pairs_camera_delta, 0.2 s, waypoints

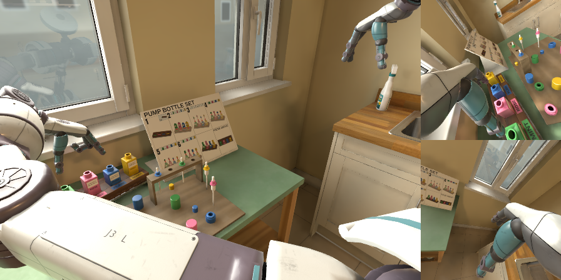R 501 -263 781, 2 89 46, -24 -44 86, 119, tips 21 -14 152, 30 130 154, 6 130 155. L -434 66 806, 5 88 47, -66 38 -64, 85, tips 22 14 152, 22 -130 153, 9 -54 93. Base. Camera 1455, -2 -89 -46

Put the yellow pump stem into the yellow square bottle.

R: position x=+0 y=-1 z=-1 rotation rx=+0.1 ry=+0.0 rz=+0.1 | L: position x=+4 y=-3 z=-1 rotation rx=+0.3 ry=+0.7 rz=+0.3 grip=-6 thumb thumb_x=-1 thumb_y=-8 thumb_z=+2 index index_x=-1 index_y=+1 index_z=+1 middle middle_x=+0 middle_y=+1 middle_z=+0 | base forward=+0 left=+0 turn_left=+0.0
